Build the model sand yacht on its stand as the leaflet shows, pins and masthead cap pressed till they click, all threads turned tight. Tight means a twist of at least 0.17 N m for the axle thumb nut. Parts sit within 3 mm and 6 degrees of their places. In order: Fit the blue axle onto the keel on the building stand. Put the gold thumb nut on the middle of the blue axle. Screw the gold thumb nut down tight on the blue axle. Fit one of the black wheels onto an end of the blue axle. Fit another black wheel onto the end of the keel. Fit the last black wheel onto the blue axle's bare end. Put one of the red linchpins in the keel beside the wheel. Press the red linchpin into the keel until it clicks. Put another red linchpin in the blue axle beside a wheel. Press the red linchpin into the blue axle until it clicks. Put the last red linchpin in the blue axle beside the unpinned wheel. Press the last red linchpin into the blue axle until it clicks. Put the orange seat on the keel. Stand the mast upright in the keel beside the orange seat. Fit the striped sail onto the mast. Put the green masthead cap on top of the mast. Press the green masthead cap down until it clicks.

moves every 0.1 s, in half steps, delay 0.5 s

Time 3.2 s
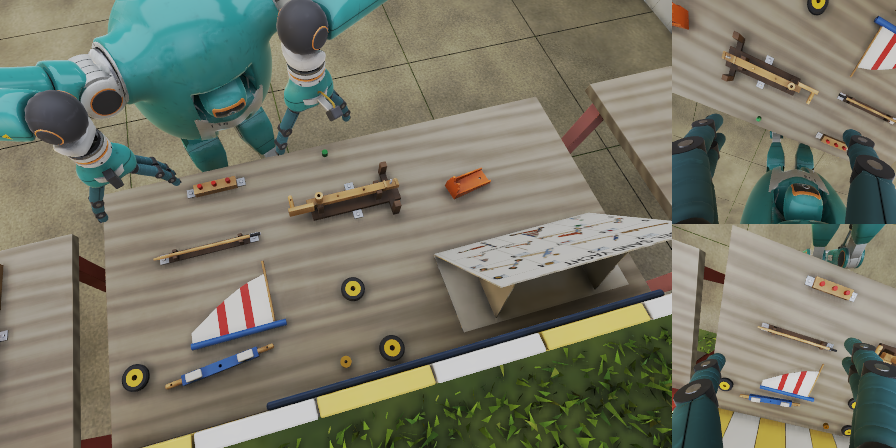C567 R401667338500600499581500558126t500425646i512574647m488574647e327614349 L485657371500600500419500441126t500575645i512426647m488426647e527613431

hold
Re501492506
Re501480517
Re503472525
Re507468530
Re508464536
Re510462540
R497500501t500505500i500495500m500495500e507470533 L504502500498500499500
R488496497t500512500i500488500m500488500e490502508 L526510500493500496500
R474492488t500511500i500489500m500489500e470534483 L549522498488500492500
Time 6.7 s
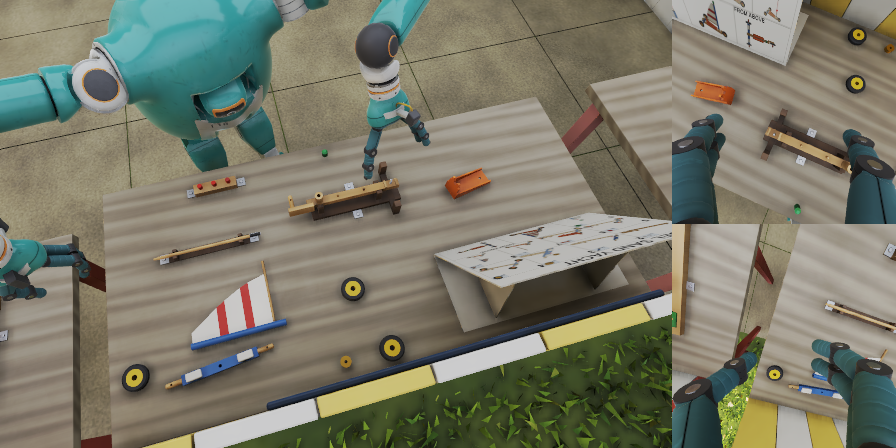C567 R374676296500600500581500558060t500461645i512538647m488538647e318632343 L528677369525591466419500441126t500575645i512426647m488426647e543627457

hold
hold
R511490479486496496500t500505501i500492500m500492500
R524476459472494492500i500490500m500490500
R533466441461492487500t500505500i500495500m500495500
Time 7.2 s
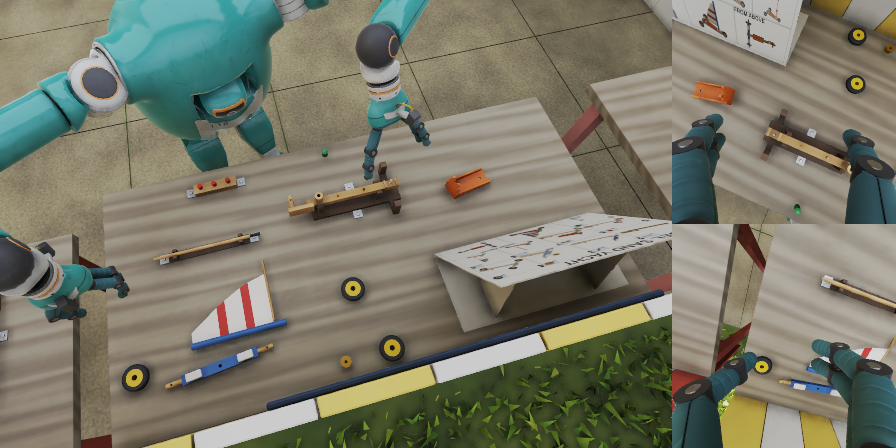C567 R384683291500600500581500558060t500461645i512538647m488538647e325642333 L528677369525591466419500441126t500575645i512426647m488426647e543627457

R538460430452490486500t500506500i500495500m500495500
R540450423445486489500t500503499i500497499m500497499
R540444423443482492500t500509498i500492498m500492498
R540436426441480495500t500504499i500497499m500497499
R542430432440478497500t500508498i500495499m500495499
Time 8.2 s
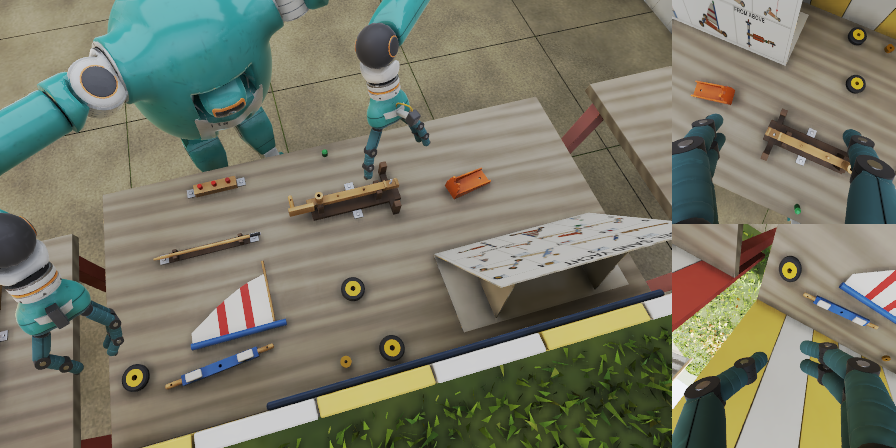C567 R399662261518576438569535563034t500474644i512525646m488525646e327643331 L528677369525591466419500441126t500575645i512426647m488426647e543626457

R560414489437468521500
R565418502434466524500
R572426513434464529500
R578436527433462533500
R584448535434462536500
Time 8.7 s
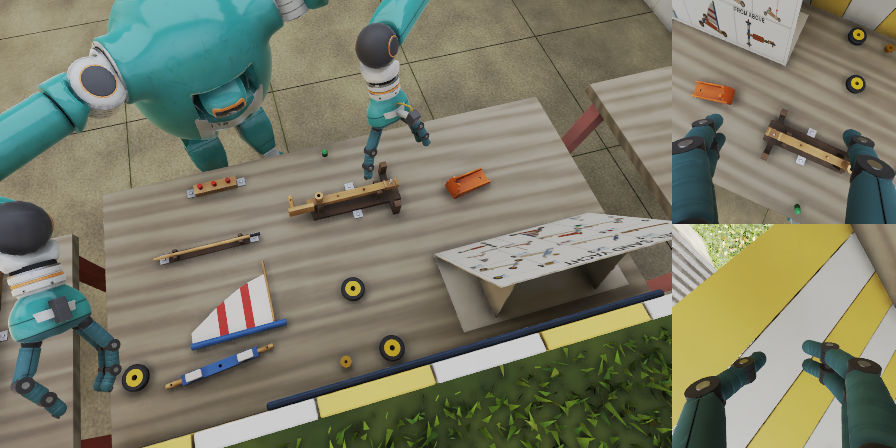C567 R412638250533535412548574547039t500471645i512528646m488528646e329645330 L528677369525591466419500441126t500575645i512426647m488426647e543626457

R586466544435460539500
R586482551437458543500
R584504554437458545500
R580520554442460546500
R557526541457470537500
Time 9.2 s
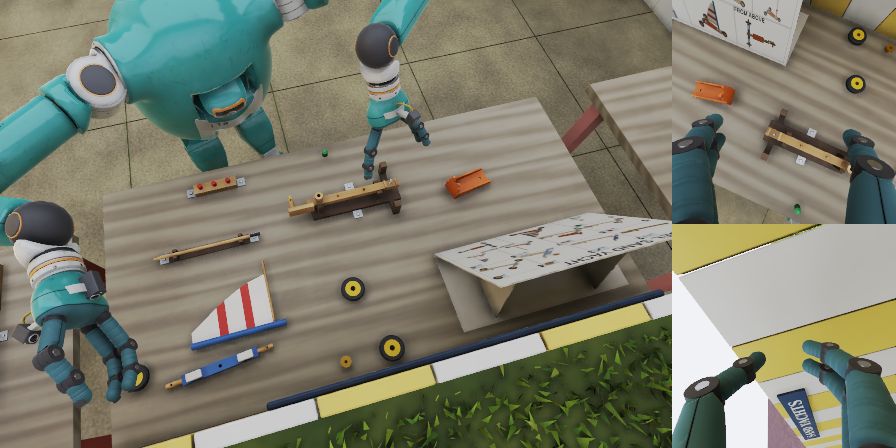C567 R433619255559495419512599503040t500471645i512528647m488528647e333647327 L528677369525591466419500441126t500575645i512426647m488426647e543626457

R531520525473480523500
R518520516482486517500
R516520515485488516500
R518520516486488515500
R521520516486488515500
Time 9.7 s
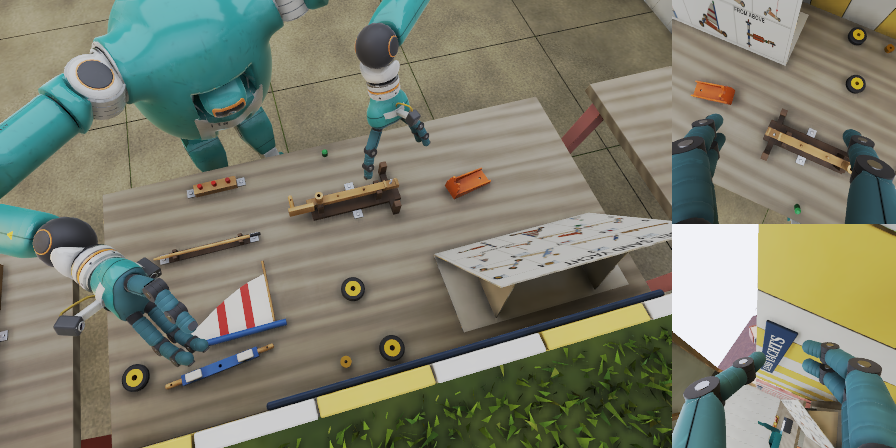C567 R454620268586490450482586452040t500471645i512528647m488528647e337643325 L528677369525591466419500441126t500575645i512426647m488426647e543626457

R519522515485488516500
R515524514485488516500
R510526511486490515500
R509528508487490516500
R511530509487488516500
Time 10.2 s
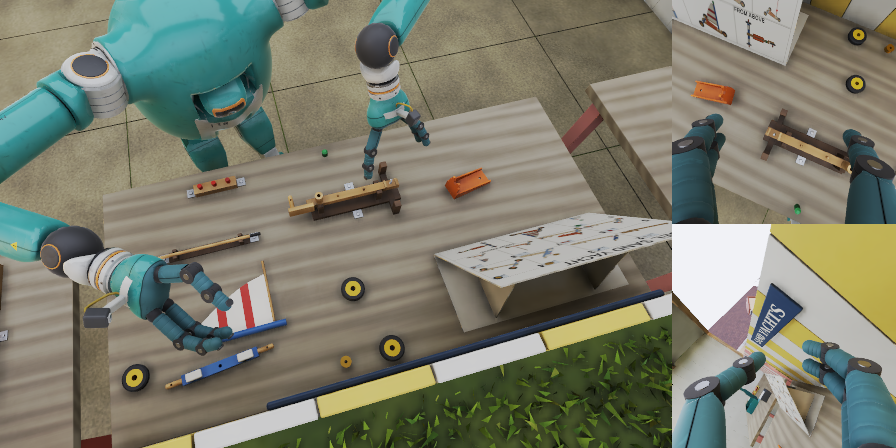C567 R460625273592496461477574437040t500471645i512528647m488528647e339635326 L528677369525591466419500441126t500575645i512426647m488426647e543627457

R511528512487488516500e515480503
R512532510487490516500
R512542510481486521500
R514566516473476535500e533474500
R511590516466468545500e541480495
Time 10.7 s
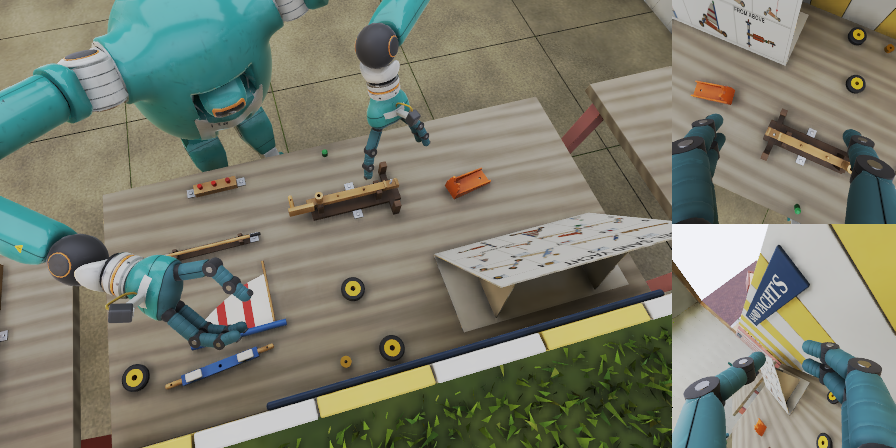C567 R463631276596505472475561425040t500471645i512528647m488528647e343623329 L528677369525591466419500441126t500575645i512426647m488426647e543626457

R501606513466464549500e541492491
R490606505468466550500e541500488
R481604497470468550500e538508486
R472602492472468551500e537514483
R464598486476468551500e537520483
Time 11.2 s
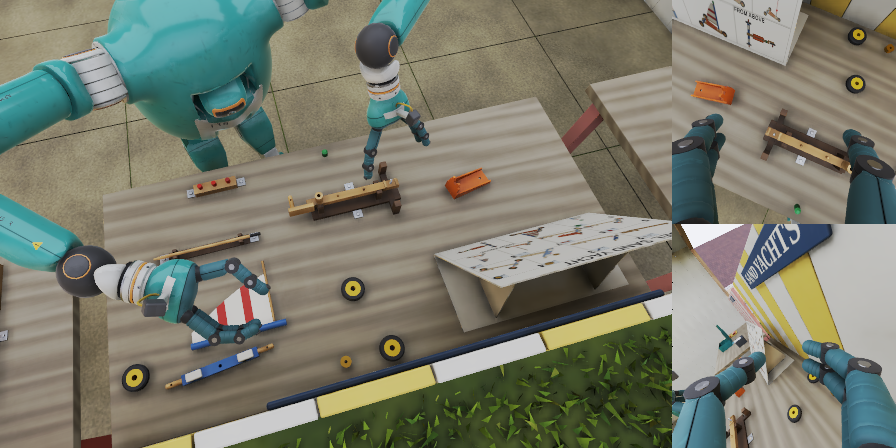C567 R467647280596526487477537410040t500471645i512528647m488528647e350619329 L528677369525591466419500441126t500575645i512426647m488426647e543627457

R456594479479470551500e537524483
R448588474480472549500e532528483
R441580469482474550500e534528484
R435576465484476551500e539524487
R431570463486476551500e545522489
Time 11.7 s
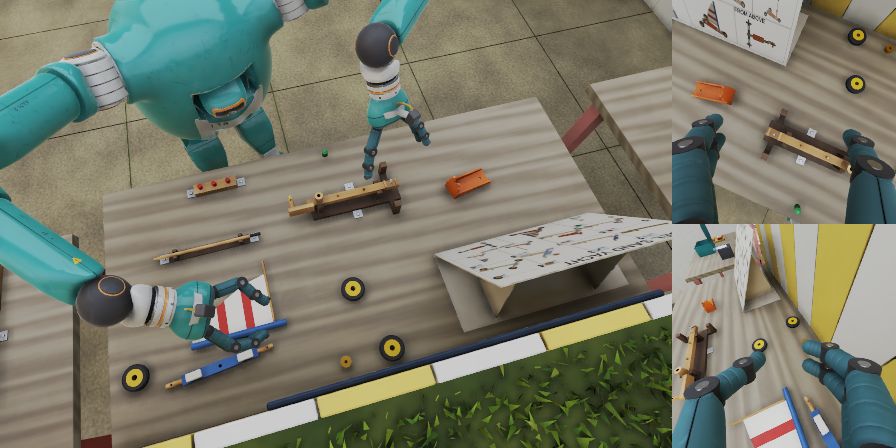C567 R460676280575566502498505400040t500471645i512528647m488528647e360621325 L528677369525591466419500441126t500575645i512426647m488426647e543627457

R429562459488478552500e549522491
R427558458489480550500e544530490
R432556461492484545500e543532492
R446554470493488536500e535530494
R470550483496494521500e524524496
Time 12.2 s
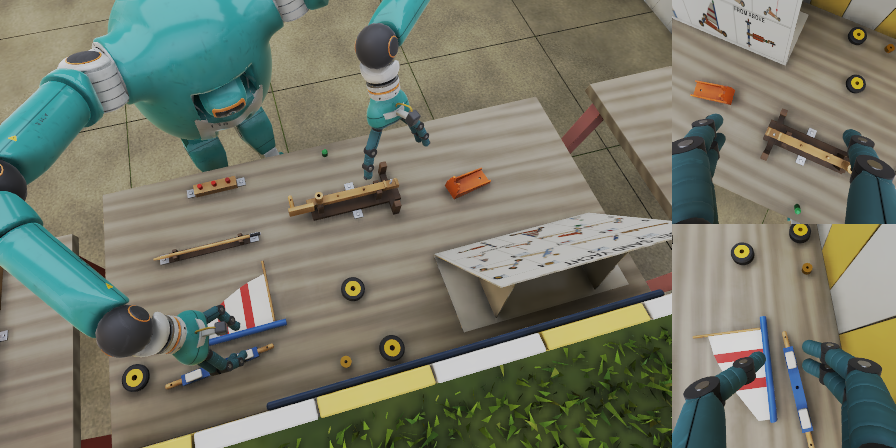C567 R443699272536593504522495403040t500471645i512528647m488528647e370629321 L528677369525591466419500441126t500575645i512426647m488426647e543627457

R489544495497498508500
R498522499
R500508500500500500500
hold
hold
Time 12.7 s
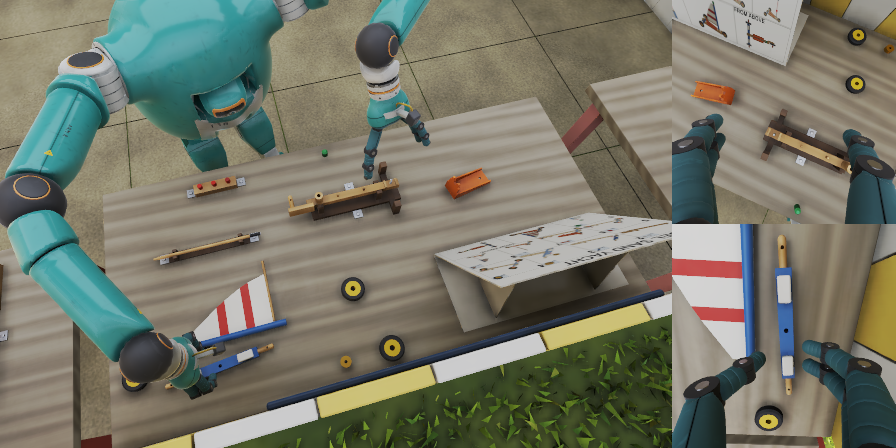C567 R426714263501600500536500407040t500471645i512528647m488528647e380637319 L528677369525591466419500441126t500575645i512426647m488426647e543627457

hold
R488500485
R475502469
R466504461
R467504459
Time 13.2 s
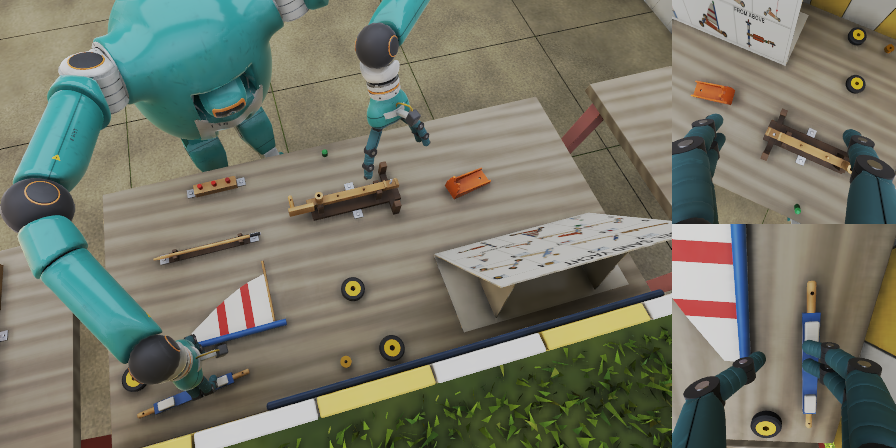C567 R426717263500600500536500407040t500471645i512528647m488528647e380638318 L528677369525591466419500441126t500575645i512426647m488426647e543627457

R472504463
R476504470
R486500484
R496500495
hold
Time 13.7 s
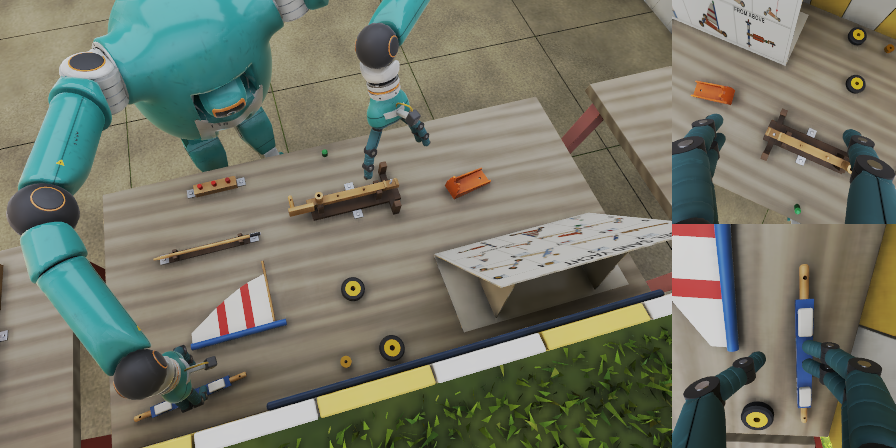C567 R420718256500600500536500407040t500471645i512528647m488528647e381643317 L528677369525591466419500441126t500575645i512426647m488426647e543627457

hold
hold
hold
Re495512497
Re493520496
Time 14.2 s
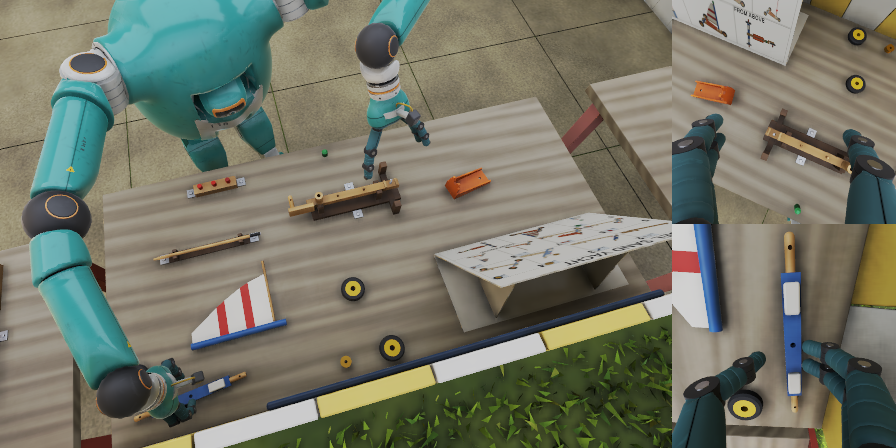C567 R416718252500600500536500407040t500471645i512528647m488528647e383646317 L528677369525591466419500441126t500575645i512426647m488426647e543627457

R500500500e492520495
Re492522495
Re491518496
Re493516496
R500500500e496520495
Re497518498
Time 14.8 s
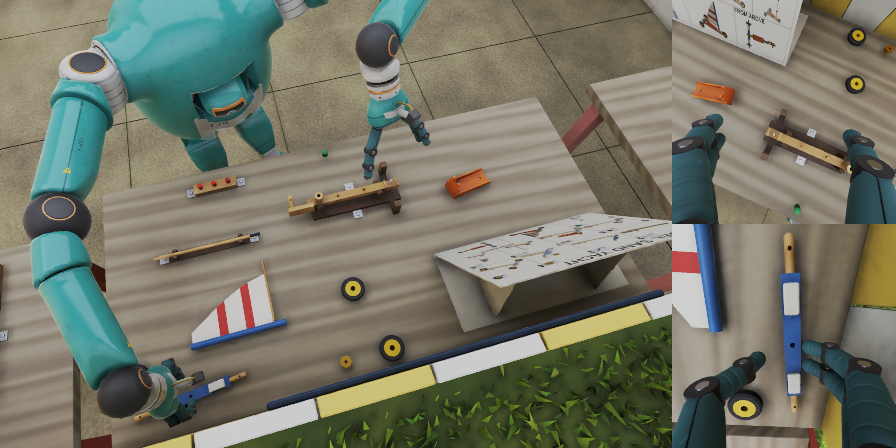C567 R416718252500600500536500407040t500471645i512528647m488528647e381649317 L528677369525591466419500441126t500575645i512426647m488426647e542626457

R500498496e504518498
R496500483e528520501
R488502474499498502500e544526505
R490500482e534518503
Re512510500
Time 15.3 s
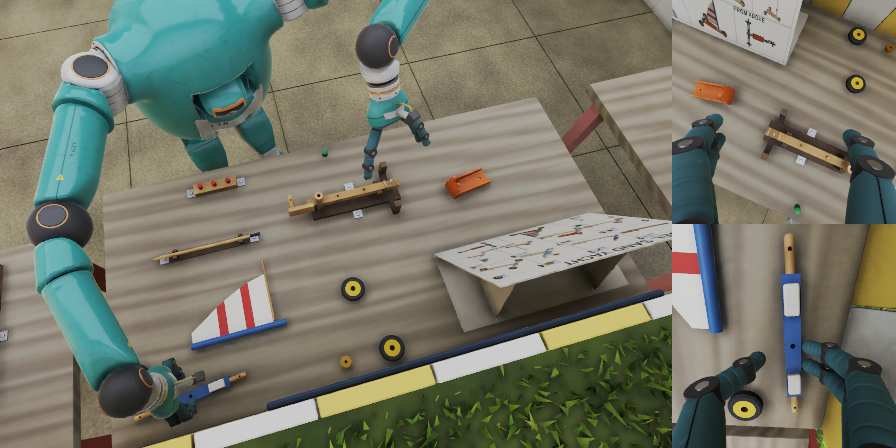C567 R416718252500600500535500406040t500471645i512528647m488528647e379654316 L528677369525591466419500441126t500575645i512426647m488426647e543626457

R498500499500500500500
R500500500
hold
hold
hold
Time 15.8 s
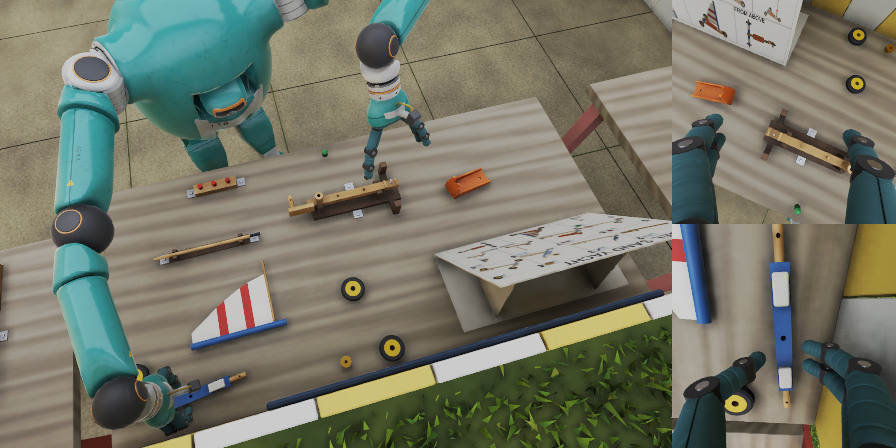C567 R414718248499600500536501407040t500471645i512528647m488528647e386658317 L528677369525591466419500441126t500575645i512426647m488426647e543626457

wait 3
R492506497
R482512495
R479518496499502502500
R488512497
R496506500500500500500
R500500500
